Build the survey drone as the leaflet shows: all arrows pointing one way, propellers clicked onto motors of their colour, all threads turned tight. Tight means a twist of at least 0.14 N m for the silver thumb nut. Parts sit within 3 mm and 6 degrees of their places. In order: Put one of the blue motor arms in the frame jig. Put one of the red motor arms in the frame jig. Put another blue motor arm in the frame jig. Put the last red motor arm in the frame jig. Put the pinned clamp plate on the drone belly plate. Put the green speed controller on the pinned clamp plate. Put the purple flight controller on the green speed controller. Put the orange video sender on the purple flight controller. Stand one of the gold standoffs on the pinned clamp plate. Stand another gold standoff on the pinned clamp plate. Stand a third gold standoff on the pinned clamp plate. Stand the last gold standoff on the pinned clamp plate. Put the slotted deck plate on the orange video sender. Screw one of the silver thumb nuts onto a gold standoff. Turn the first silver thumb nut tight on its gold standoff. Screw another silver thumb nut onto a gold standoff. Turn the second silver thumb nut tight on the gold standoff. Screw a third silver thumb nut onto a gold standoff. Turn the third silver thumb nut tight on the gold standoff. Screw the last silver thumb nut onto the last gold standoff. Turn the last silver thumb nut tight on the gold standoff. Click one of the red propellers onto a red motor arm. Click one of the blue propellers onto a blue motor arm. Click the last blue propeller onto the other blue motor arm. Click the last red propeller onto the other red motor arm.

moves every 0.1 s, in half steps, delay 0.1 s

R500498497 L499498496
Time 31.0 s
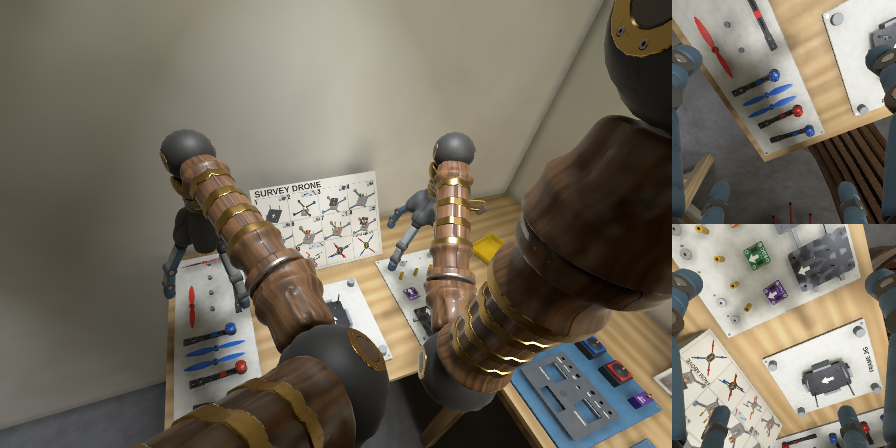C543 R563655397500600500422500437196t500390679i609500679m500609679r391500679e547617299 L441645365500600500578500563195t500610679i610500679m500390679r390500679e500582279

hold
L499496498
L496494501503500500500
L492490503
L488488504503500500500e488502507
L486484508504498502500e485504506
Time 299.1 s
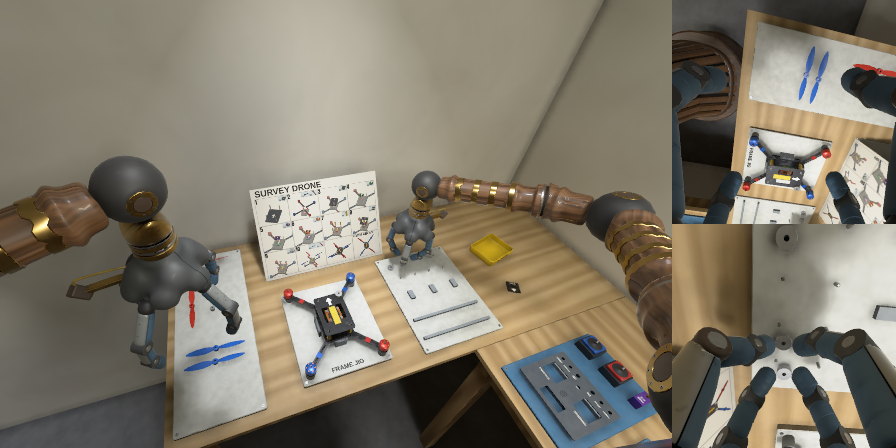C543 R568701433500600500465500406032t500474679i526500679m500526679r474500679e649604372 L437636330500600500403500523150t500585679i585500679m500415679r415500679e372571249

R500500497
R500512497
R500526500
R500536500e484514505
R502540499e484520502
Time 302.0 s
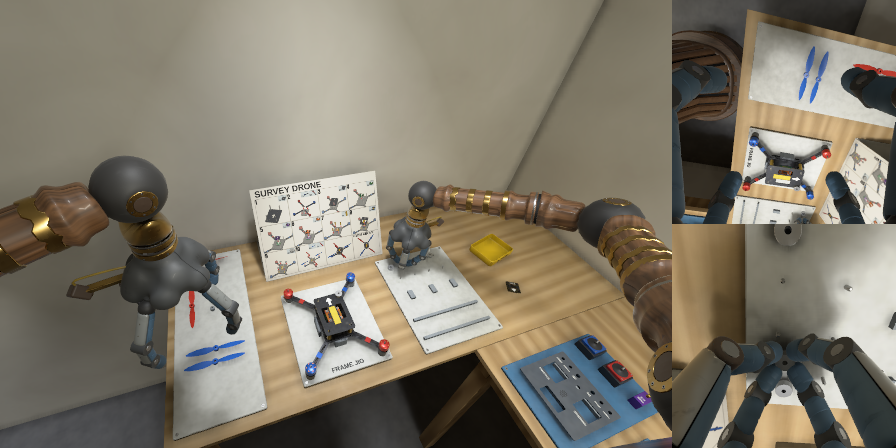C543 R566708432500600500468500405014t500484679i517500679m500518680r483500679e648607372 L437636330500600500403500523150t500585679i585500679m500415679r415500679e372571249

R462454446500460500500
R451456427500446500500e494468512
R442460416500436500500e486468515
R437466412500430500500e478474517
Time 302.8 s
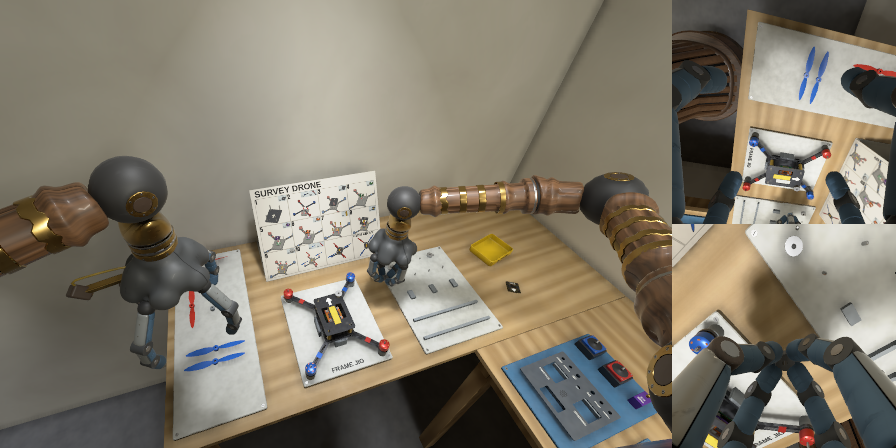C543 R542692397500600501558501419014t500484679i517500679m500518679r483500679e641594378 L437636330500600500403500523150t500585679i585500679m500415679r415500679e372571249

R437478409498430501500e445484523
R437480409497430500500
R440480413499432498500
R446482421500438500500
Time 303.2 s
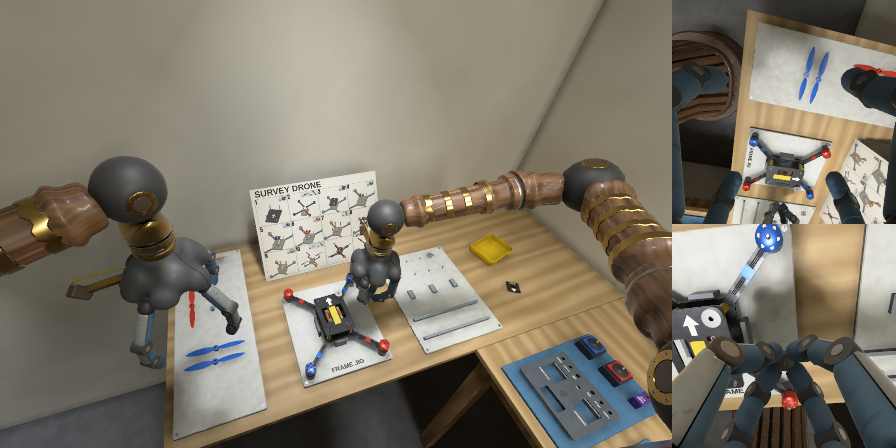C543 R528688378501600501592500460014t500484679i517500679m500518679r483500679e628591383 L437636330500600500403500523150t500585679i585500679m500415679r415500679e372571249

R454486432498448501500
R465488446498458501500
R476492461498470501500
R485494474498482501500
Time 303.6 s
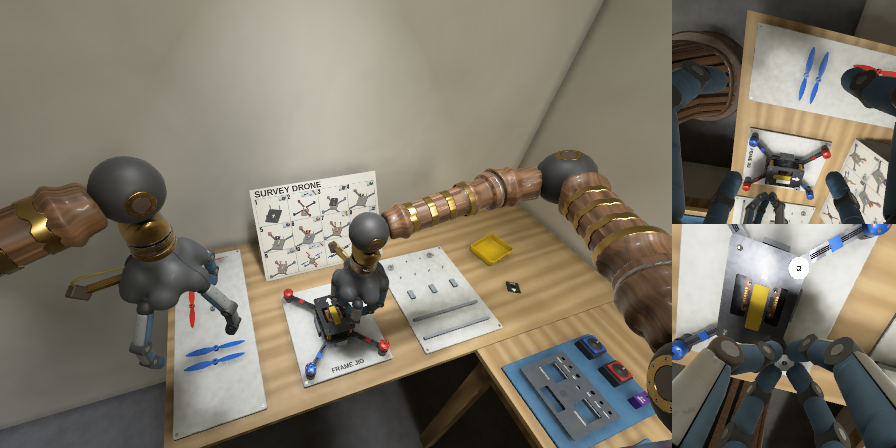C543 R519685366500600501600500493014t500484679i517500679m500518679r483500679e618589386 L437636330500600500403500523150t500585679i585500679m500415679r415500679e372571249

R494496485498490501500
hold
hold
hold
Ri487500493m501486493
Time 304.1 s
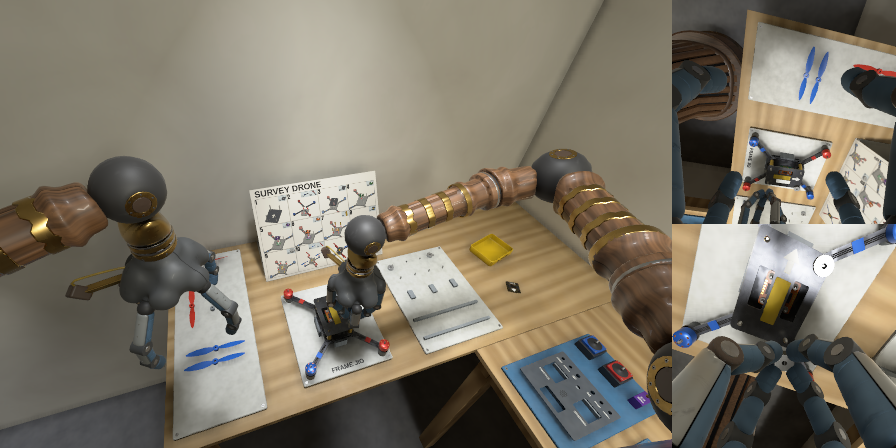C543 R518685364500600500600500497014t500484679i517500679m500518679r483500679e617589386 L437636330500600500403500523150t500585679i585500679m500415679r415500679e372571249

hold
R504500499
hold
hold
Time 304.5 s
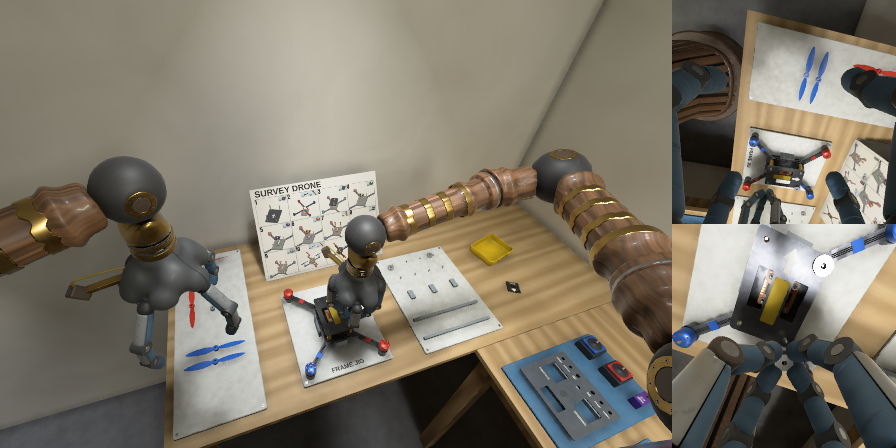C543 R518685364500600500600500497014t500484679i517500679m500518679r483500679e617589386 L437636330500600500403500523150t500585679i585500679m500415679r415500679e372571249

hold
R502514499e493504500
R502530499
R504536499
R504534499
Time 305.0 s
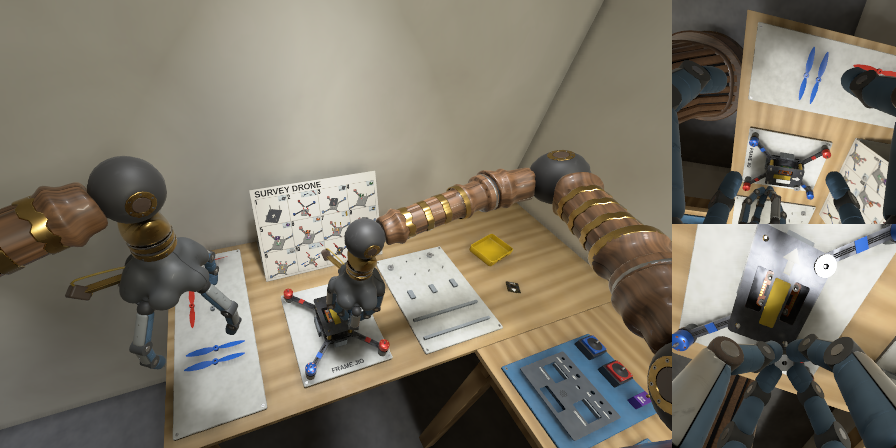C543 R518689364500600500600500497014t500484679i517500679m500518679r483500679e616592386 L437636330500600500403500523150t500585679i585500679m500415679r415500679e372571249

R503524500
R502514499
R503506498
hold
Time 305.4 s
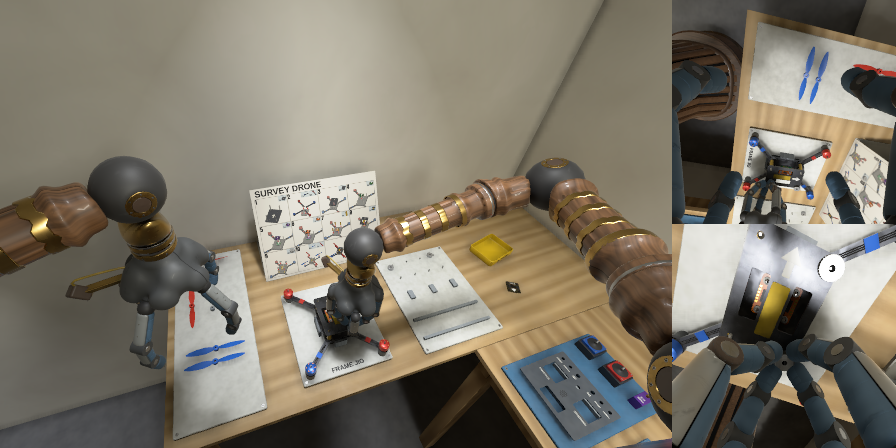C543 R518694364500600500600500497014t500484679i517500679m500518679r483500679e616594385 L437636330500600500403500523150t500585679i585500679m500415679r415500679e372571249

hold
R502500499500542500500
R502502499500584500500
R503502498500598500500e508540491
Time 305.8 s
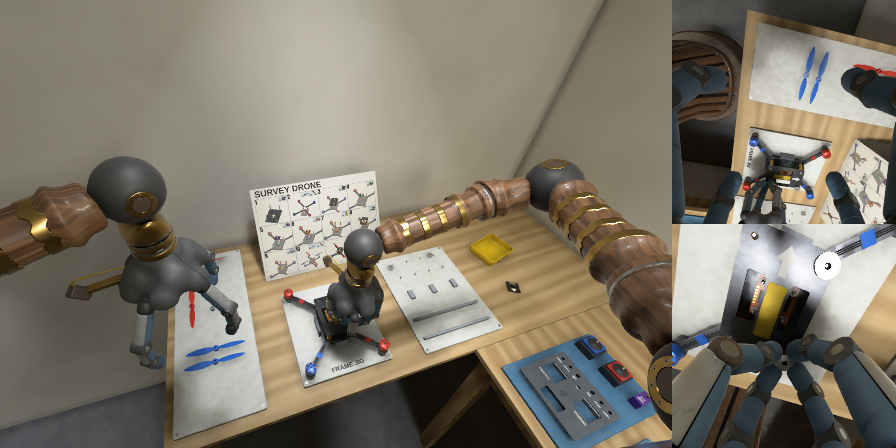C543 R518694364500600500597500475014t500484679i517500679m501518679r483500679e617598385 L437636330500600500403500523150t500585679i585500679m500415679r415500679e372571249

R503502498500598500500
R503502498500598500500
R503502498500600500500t500509496i487502493m499485492
R502502499500600500500e508544487
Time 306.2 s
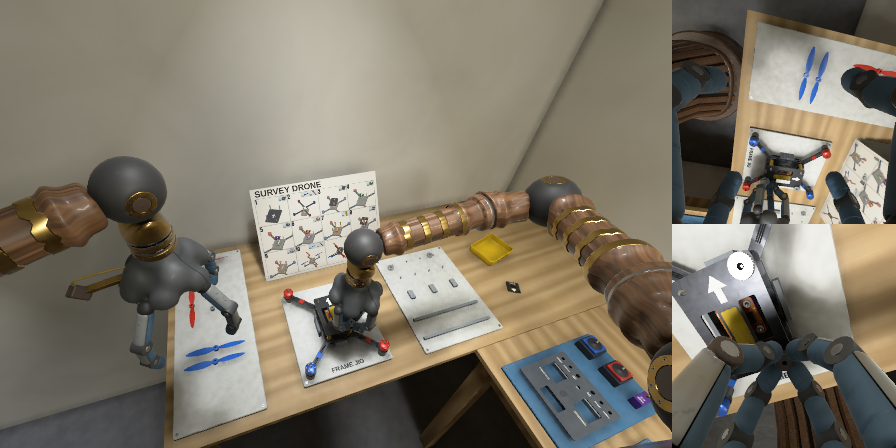C543 R518694364500600500555500416014t500484679i517499679m501518679r483500678e620607382 L437636330500600500403500523150t500585679i585500679m500415679r415500679e372571249

R500502497500598500500
R500502497502598499500
R500502497500598500500
R502502499500600500500
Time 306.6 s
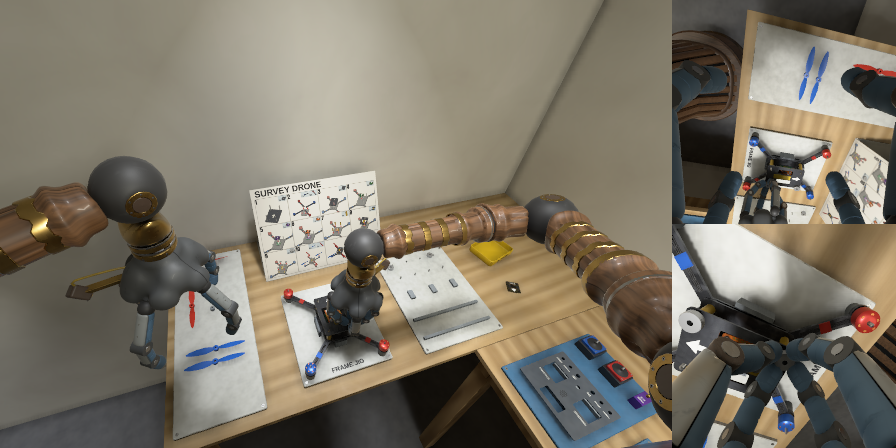C543 R518694364500600500483500401014t500484680i517499679m501517679r483500678e621617379 L437636330500600500403500523150t500585679i585500679m500415679r415500679e372571249

R502502499500602500500i486502493m498486492r510498495e502550479
R500502497500602500500
R500502497500602500500
R500502497500604500500
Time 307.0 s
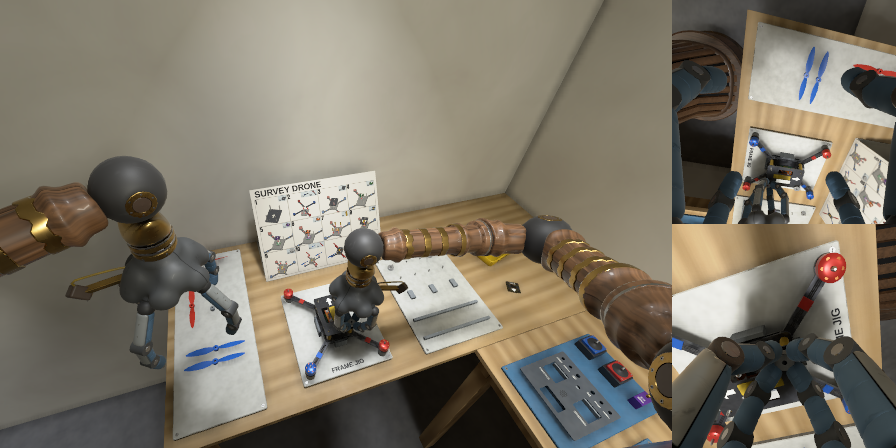C543 R519694364500600500419500441014t500484680i517499679m500517679r483499679e622629373 L437636330500600500403500523150t500585679i585500679m500415679r415500679e372571249

R502502499502604499500e496556471
R502502499502604499500
R500502500501604502500
R500502500501604502500
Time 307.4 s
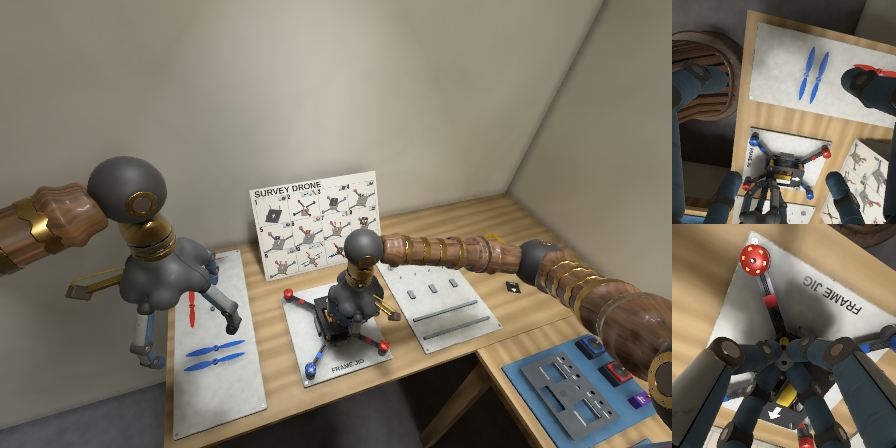C543 R519694364500600500401501516014t500483680i517500679m500517679r483499679e621642366 L437636330500600500403500523150t500585679i585500679m500415679r415500679e372571249

R500502500500604500500e484558459
R500502500500606500500
R502502499502608499500i487502493m500487493r511500494e480560453
R502502499502610499500
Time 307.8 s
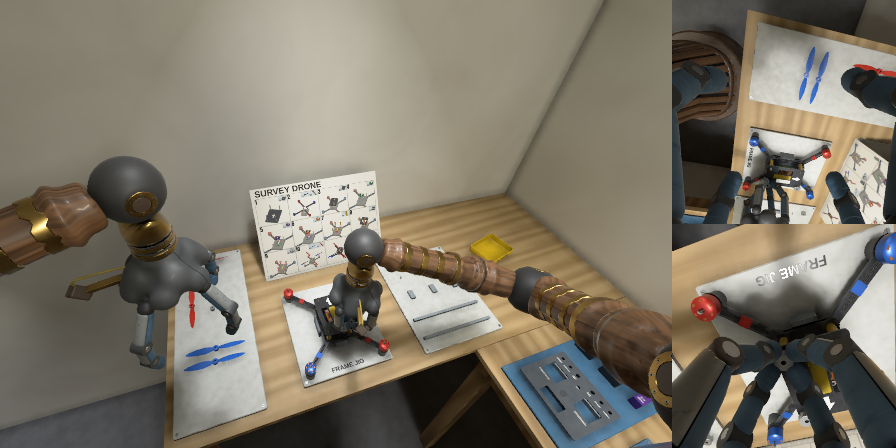C543 R518694364500600499442501582014t500484680i516500679m499517679r483499679e617655356 L437636330500600500403500523150t500585679i585500679m500415679r415500679e372571249

R502502499502606499500e476550455
R502502499503600500500e488526477
R502502499503596500500e497508492
R503502500500594500500e500500500
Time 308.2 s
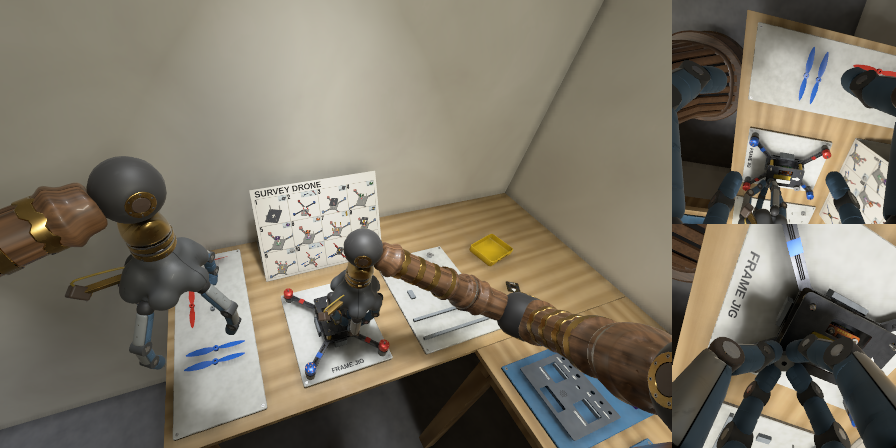C543 R518694364500600500517500599014t500484680i516500679m499518679r483499679e614662350 L437636330500600500403500523150t500585679i585500679m500415679r415500679e372571249

R503502500500594500500e500498500
R502502499500594500500e500500500
R502502499501594502500i489501494m501488494r510500495e501500502
R503500500501566502500t500504498i495500497m500494497r505500498e503494508
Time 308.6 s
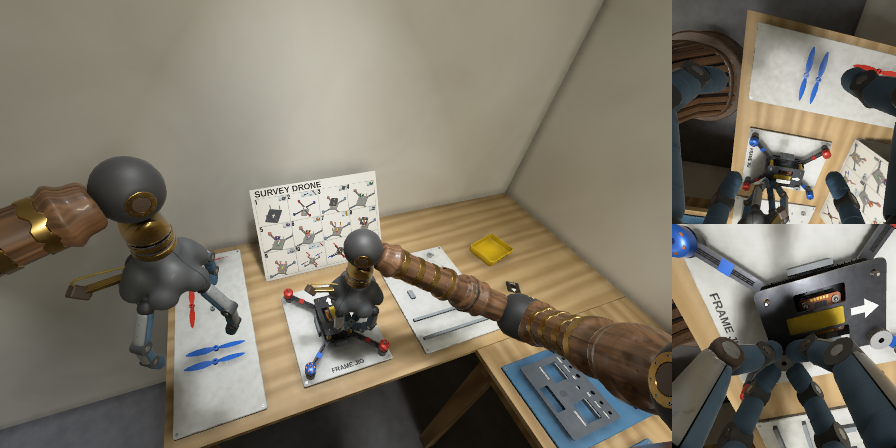C543 R518695364500600500577500564014t500484680i516500679m500518679r483500679e614662350 L437636330500600500403500523150t500585679i585500679m500415679r415500679e372571249

R504500499500528500500t500499500i500499500m500499500r500499500e505486514
Ri501500500m500501500r499499500
R502500499t500498500i501500500m499501500r498499500
Rt500498500i502501500m499502500r498500500
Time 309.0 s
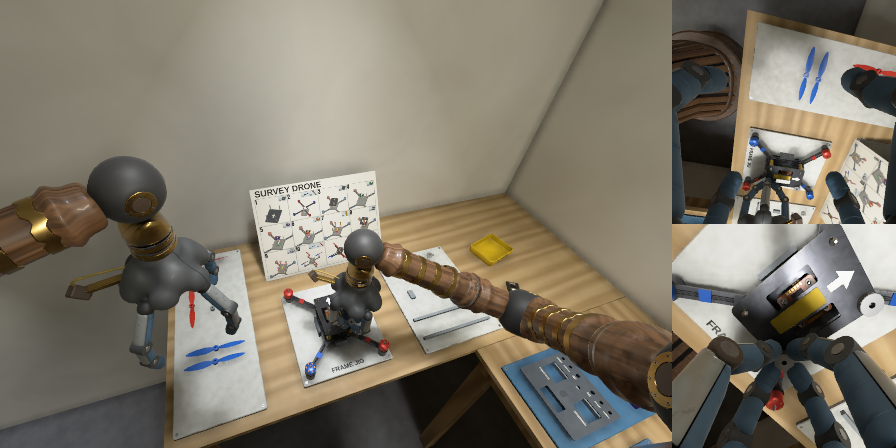C543 R518694364500600500589500546017t500482680i518499680m500519680r481500679e615660351 L437636330500600500403500523150t500585679i585500679m500415679r415500679e372571249

Rt500496499i504500499m500504499r496500499
R504498499t500493500i507500500m500508499r493500500
R504498499500482500500t500494499i506500500m500506499r495500500
R502496499500438500500i504500500m500503500e515460536
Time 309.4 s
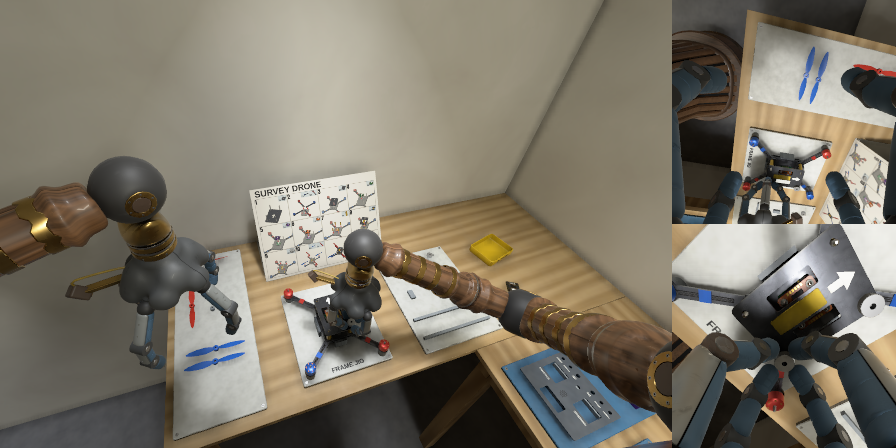C543 R518694364500600500588500548028t500477679i523500679m500524679r476499679e615660352 L437636330500600500403500523150t500585679i585500679m500415679r415500679e372571249

R502496499500404500500i501500500
R503498500500392500500m500499500e522434553
R504498499498392501500t500501500
R504498499498396501500e516438545
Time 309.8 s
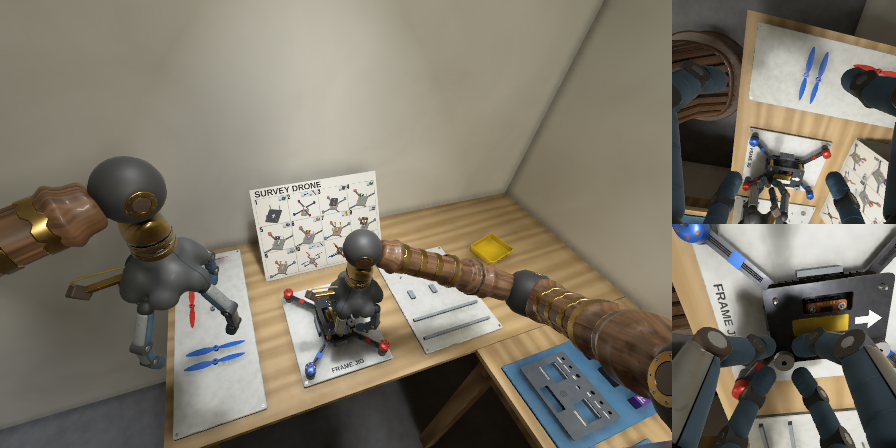C543 R518694364501600501535499594031t500475679i525500679m500526679r475499679e620646363 L437636330500600500403500523150t500585679i585500679m500415679r415500679e372571249

R502498499498398501500
R502498499498398501500e508440537
R502498499498400501500
R503498500500400500500
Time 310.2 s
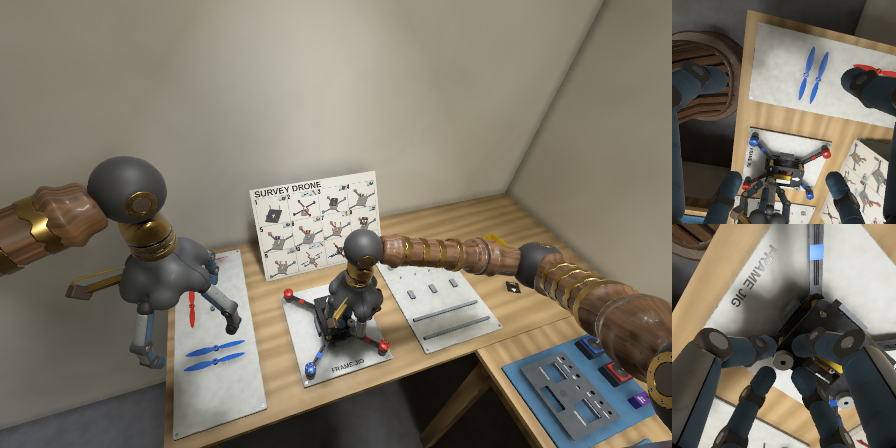C543 R518694364500600500458500591030t500476679i525500679m500525679r475499679e622633371 L437636330500600500403500523150t500585679i585500679m500415679r415500679e372571249

R503498498500398500500e500444530
R503498498498400501500
R503498500498402501500
R503498500500402500500e494448522
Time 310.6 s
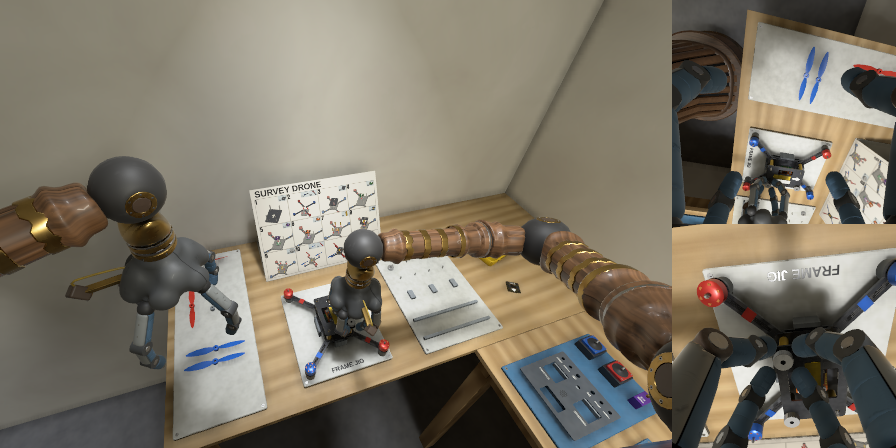C543 R518694364500600500407500536030t500476679i525500679m500525679r475499679e622622377 L437636330500600500403500523150t500585679i585500679m500415679r415500679e372571249

R503498498500402500500
R502498499500404500500
R502500499500404500500e490456517
R502498499500404500500
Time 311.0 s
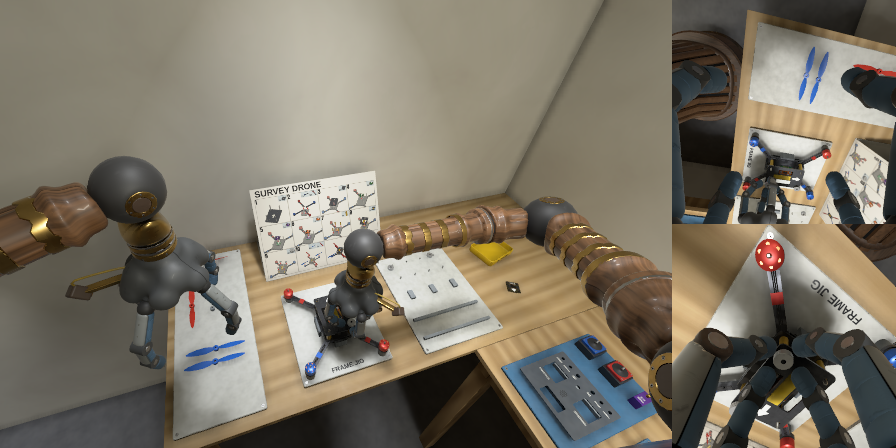C543 R518694364500600500407500462030t500476679i525500679m500525679r475499679e620611381 L437636330500600500403500523150t500585679i585500679m500415679r415500679e372571249

R503498498500404500500e491456514
R503498498500402500500
R503498498498402501500
R503498500498404501500e490458510
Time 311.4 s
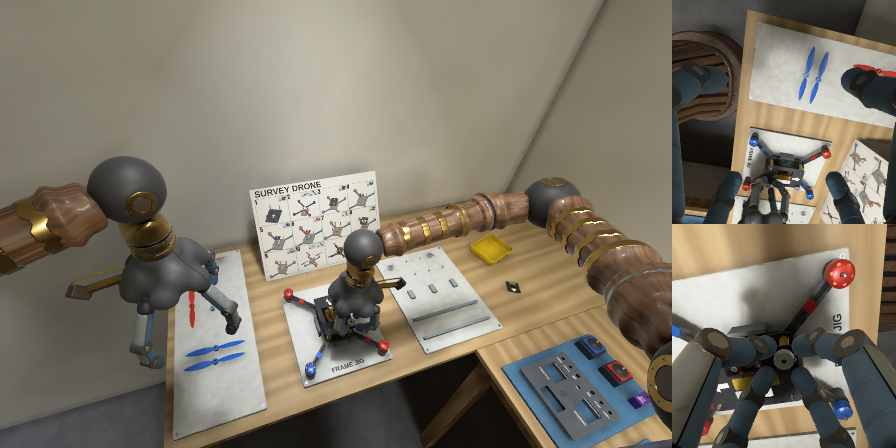C543 R518694364500600500458500409030t500476679i525500679m500525679r475499679e618601384 L437636330500600500403500523150t500585679i585500679m500415679r415500679e372571249

R503498500500404500500
R502498499500402500500
R503500498500402500500
R504498499500404500500e488464507
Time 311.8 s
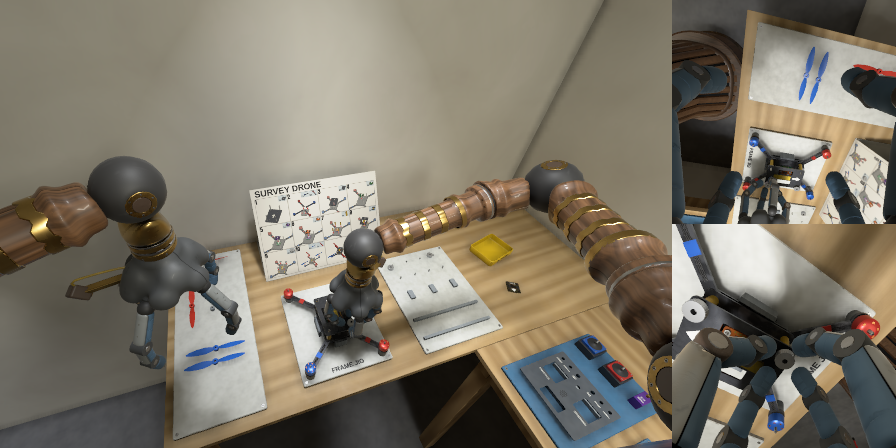C543 R518694364500600500531500405030t500476679i525500679m500525679r475499679e615593386 L437636330500600500403500523150t500585679i585500679m500415679r415500679e372571249

R503498498500404500500
R502500499500404500500
R502500499498402501500e485470504
R503500500498414501500
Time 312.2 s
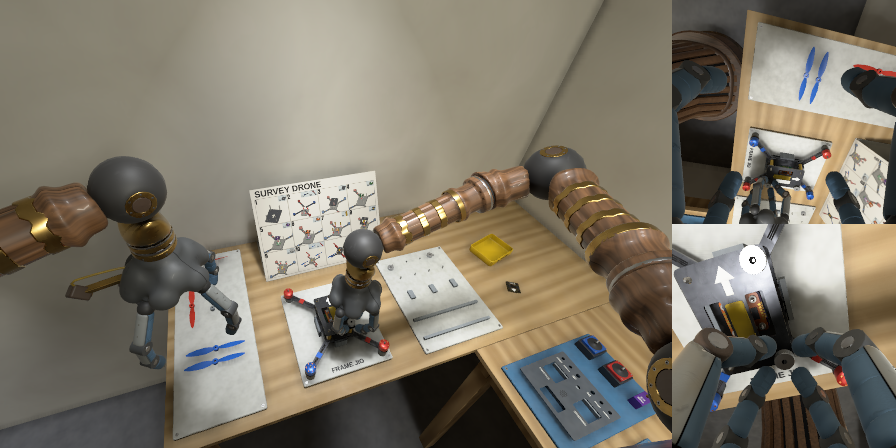C543 R518694364501600500587500451030t500476679i525500679m500525679r475499679e612585387 L437636330500600500403500523150t500585679i585500679m500415679r415500679e372571249

R503500500501454502500
R503500498501488502500
R503498498
R502498499500500500500
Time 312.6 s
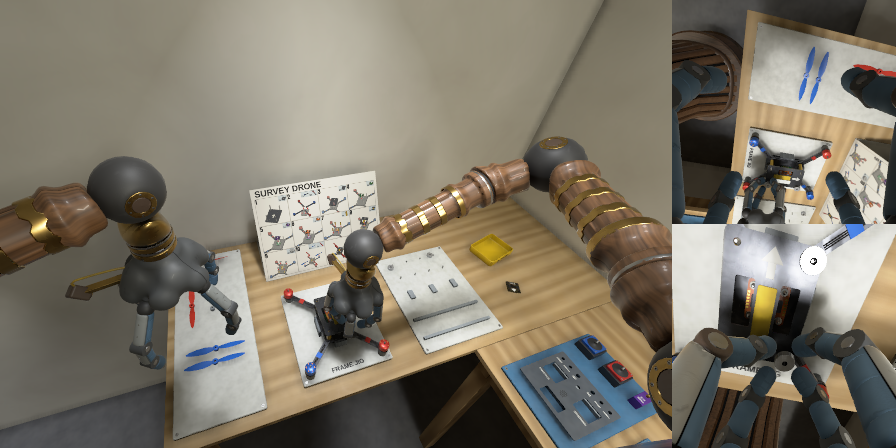C543 R518695364500600500598500480030t500476679i525500679m500525679r475499679e612583387 L437636330500600500403500523150t500585679i585500679m500415679r415500679e372571249

hold
Rt500504500i496500500m500497500r504501500
R503500498500496500500t500505500i495500500m500496500r505501500
R503500498500494500500t500505500i495500500m500496500r505500500
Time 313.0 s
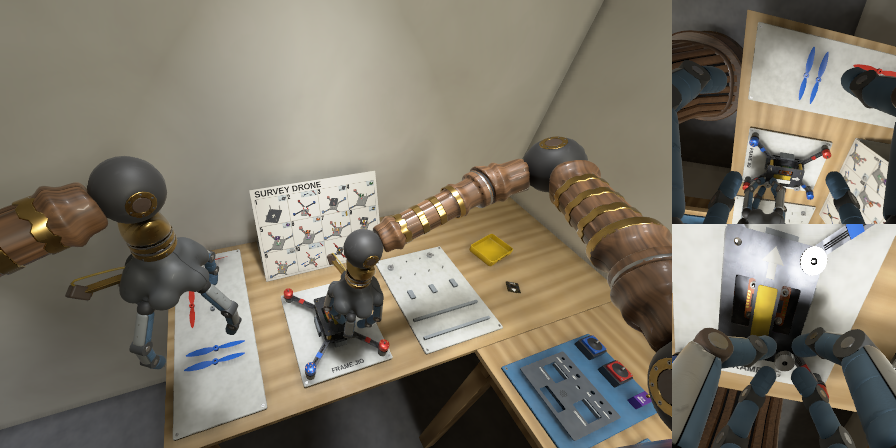C543 R518694364500600500598500480027t500477679i524500679m500524679r476500679e611583387 L437636330500600500403500523150t500585679i585500679m500415679r415500679e372571249

Rt500505500i494500500m500495500r506500500
R503498500500502500500t500505500i494500500m500495500r506500500
Rt500505500i494500500r506500500
R503500498500502500500t500501500i498500499m501499500r502500499
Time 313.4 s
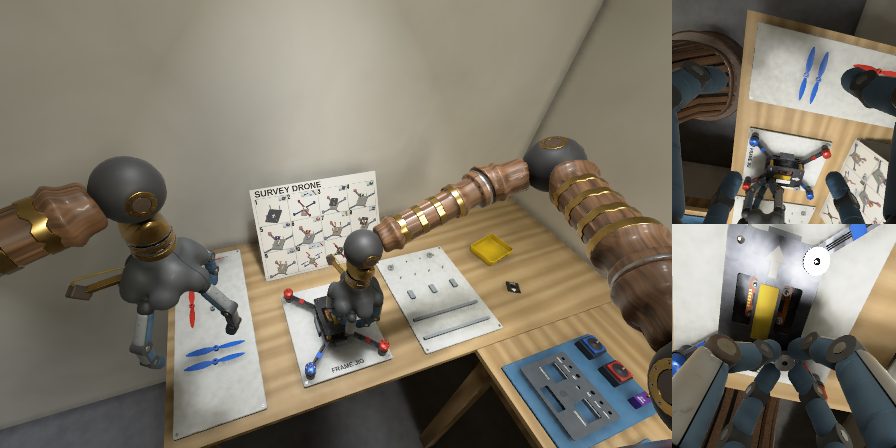C543 R518694364500600500598500482018t500483679i518500680m499520679r481500680e611583387 L437636330500600500403500523150t500585679i585500679m500415679r415500679e372571249

R503500498500504500500t500504497i493500496m501495497r507500496
R503500498500516500500t500507495i489500493m500490494r511500493
R502500499500550500500i488500493m500490494e504516499
R502500499500582500500t500508496i487501493m500490495r512500494
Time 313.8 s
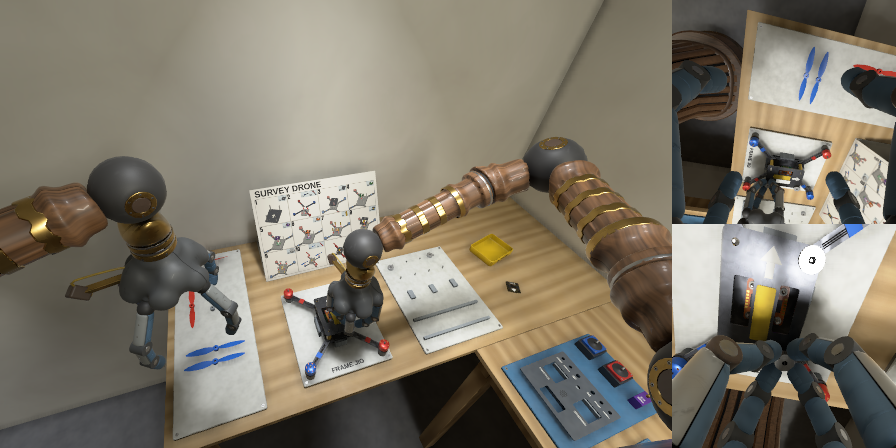C543 R518695364500600500596500471015t500484679i518499679m500518678r483501679e612585387 L437636330500600500403500523150t500585679i585500679m500415679r415500679e372571249

R504498499501594502500i487501493m499489495
R503498498501596502500r511498494e514532495
R502500499500598500500
R502500499500598500500
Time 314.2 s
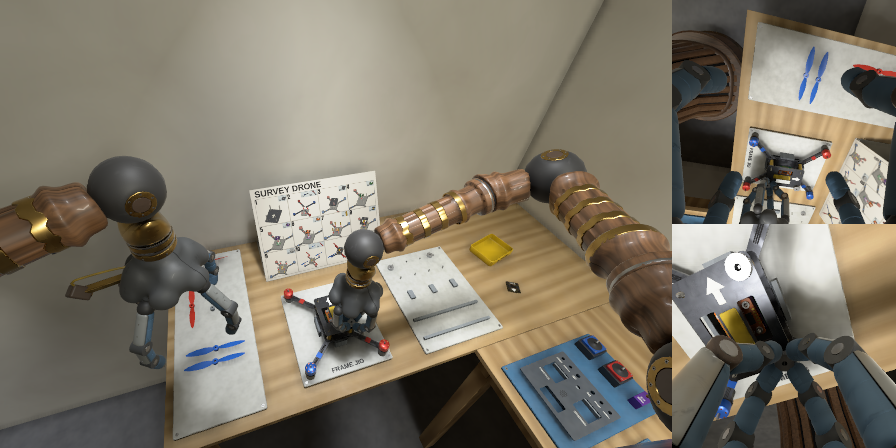C543 R518695364500600500553500415015t500484679i517499679m501518678r483501679e615592386 L437636330500600500403500523150t500585679i585500679m500415679r415500679e372571249

R502500499500596500500e508534494
R502500499500596500500
R502500499500596500500
R502500499500596500500i487502493m498490494e507542490
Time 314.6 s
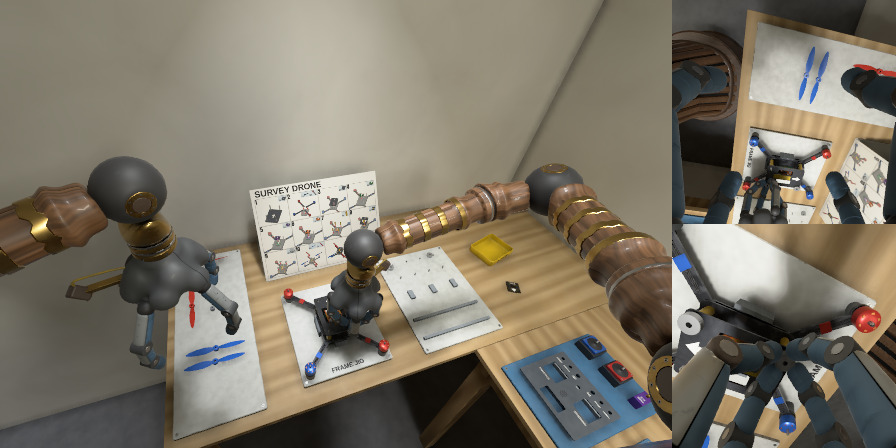C543 R518695364500600500481500402015t500484679i517499679m501518678r483500679e618601384 L437636330500600500403500523150t500585679i585500679m500415679r415500679e372571249

R502500499500596500500
R502500499500596500500
R500500497500598500500e506542488
R500500497502598499500
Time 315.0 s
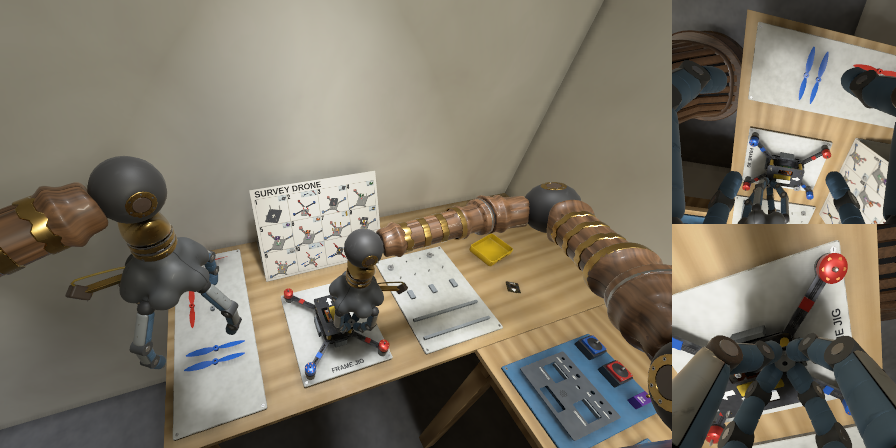C543 R519695364500600499420500440015t500484679i517499679m500518678r483500679e620610381 L437636330500600500403500523150t500585679i585500679m500415679r415500679e372571249

R500500497502596499500
R502500499501596502500
R502500499501598502500e504548479
R500500500500600500500
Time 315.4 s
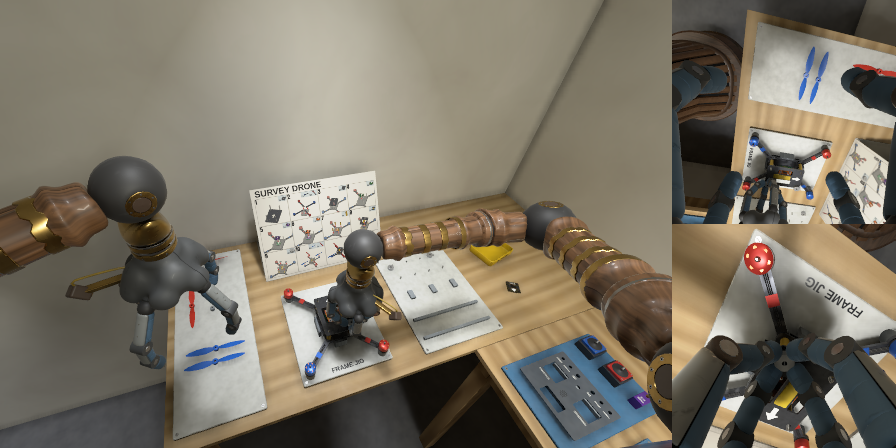C543 R519695364500600500401500511015t500484679i517499679m500518678r483500679e622621377 L437636330500600500403500523150t500585679i585500679m500415679r415500679e372571249

R500500500500600500500e500550477
R502500499501602502500
R502500499501602502500
R502500499500600500500e494554472
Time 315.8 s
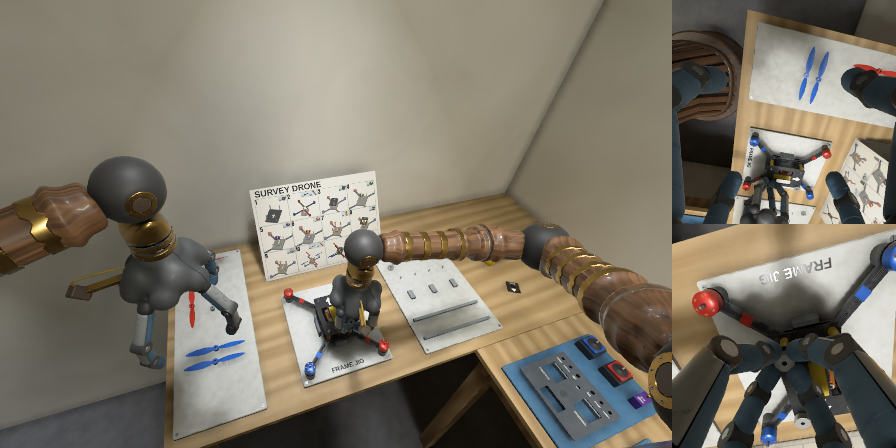C543 R519695364500600500437500578015t500484679i517499679m500518678r483500679e622633371 L437636330500600500403500523150t500585679i585500679m500415679r415500679e372571249

R500500500500602500500
R500500500502604499500
R502500499502606499500t500508495m498491495r512498493e487558462
R502500499503606500500
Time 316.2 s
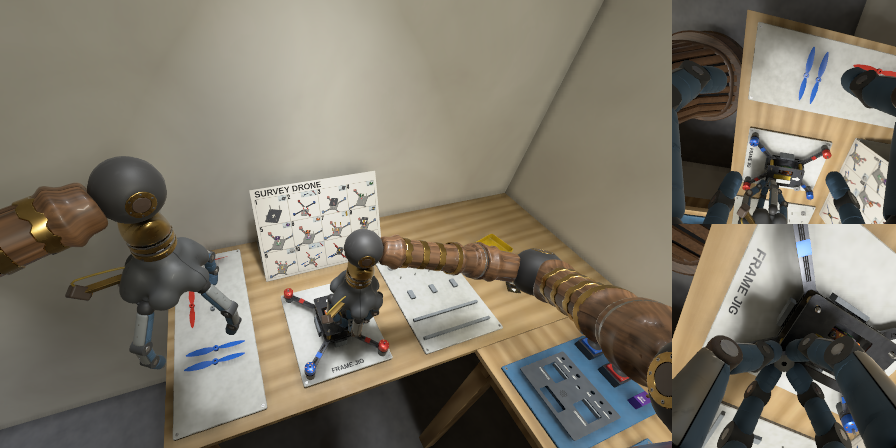C543 R518695364500600499511501599015t500484679i517500679m499518678r483500679e620646363 L437636330500600500403500523150t500585679i585500679m500415679r415500679e372571249

R503500500503606500500e483558453
R503500500500608500500
R502498499500592500500t500505497i493501496m500494497r507499496e478546461
R502496499502550499500t500501500i499500500m500499500r502500500e491512492
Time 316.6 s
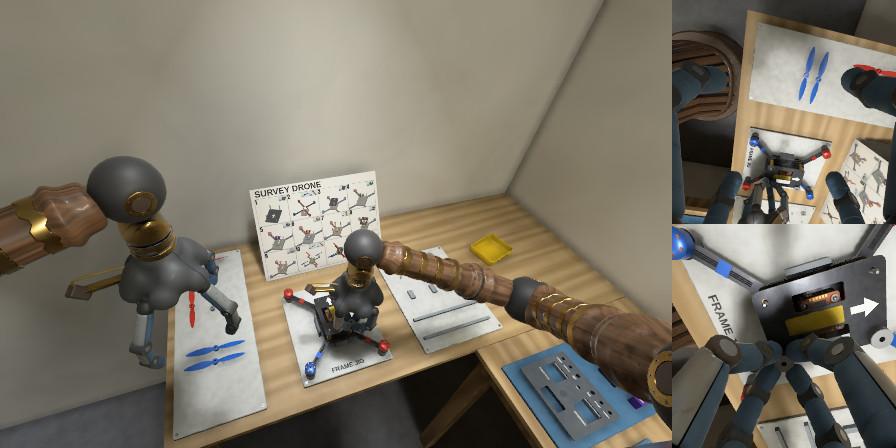C543 R518695364500600499580501561015t500484678i517500679m499518678r483499679e616659353 L437636330500600500403500523150t500585679i585500679m500415679r415500679e372571249

Rt500499500i501500500m500501500r499500500
Rt500499500i501500500m500501500r499500500e503490510
Rt500498499i502500499m500502499r498500499
R503498498t500498499i503500499m500503499r498500499
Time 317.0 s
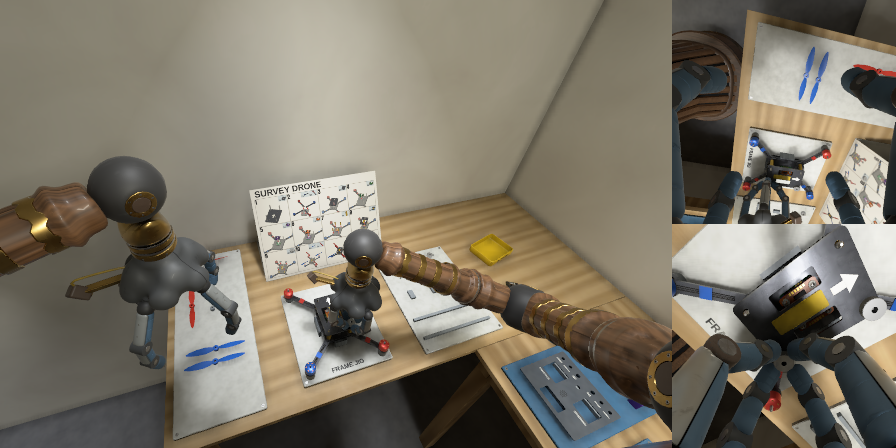C543 R518695364500600500587500550018t500482679i518500679m499520678r480500679e616657354 L437636330500600500403500523150t500585679i585500679m500415679r415500679e372571249

Rt500494500i506500500m500506500r495500499
Rm501505501
R502498499500498500500t500497500m501502501r497500500
R502498499500464500500t500495500i505500500m501504501r495500501
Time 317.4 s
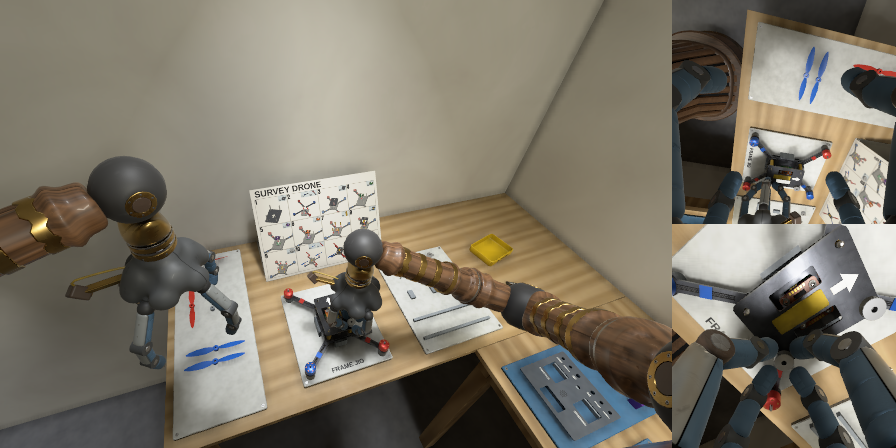C543 R518695364500600500587500550029t500476679i523500679m499524678r476500678e616657354 L437636330500600500403500523150t500585679i585500679m500415679r415500679e372571249

R503496498500420500500e518452541
R504496499500398503500
R503498500498394501500i502500500e519436548
R502498499498394501500
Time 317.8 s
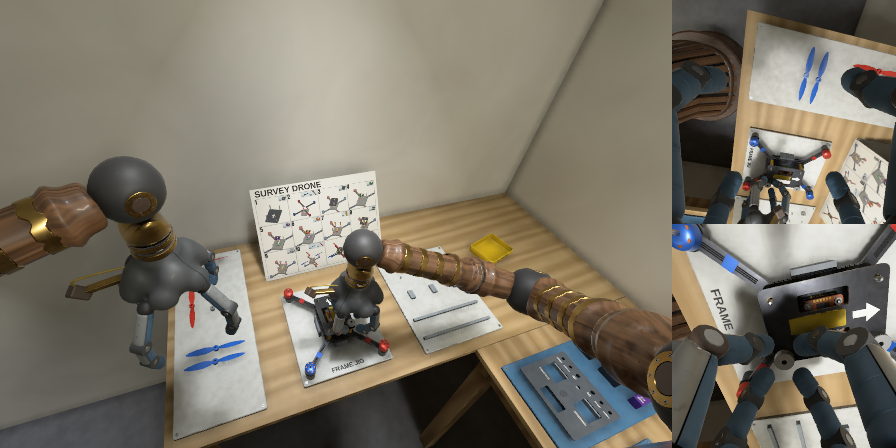C543 R518694364500600500543500590036t500472678i527500679m500528679r472500679e620646363 L437636330500600500403500523150t500585679i585500679m500415679r415500679e372571249

R502498499500396500500e508438541
R503498498500398500500
R502498499498400501500e505440534
R502498499498400501500
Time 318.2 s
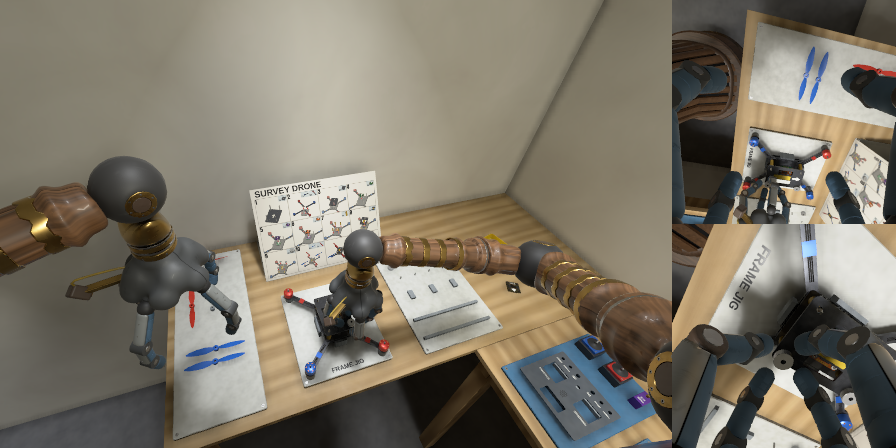C543 R518694364500600501465500594037t500472678i528500679m500528679r472500679e622632372 L437636330500600500403500523150t500585679i585500679m500415679r415500679e372571249

R504498499500398500500
R504498499500400500500e498446527
R502498499499402498500
R502498499497402500500
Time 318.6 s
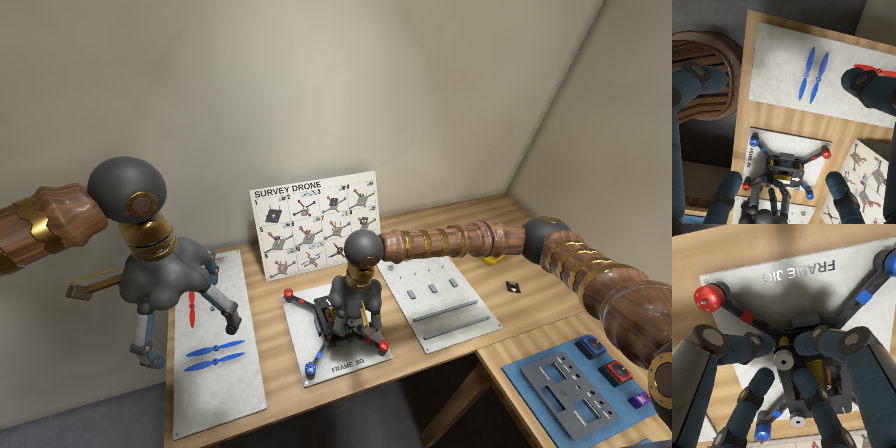C543 R518694364500600501410500543037t500472678i528500679m500528679r472500679e621620378 L437636330500600500403500523150t500585679i585500679m500415679r415500679e372571249

R502498499498402501500e496452518
R503498498500404500500
R504498499500404500500
R502498499498404501500e491458514
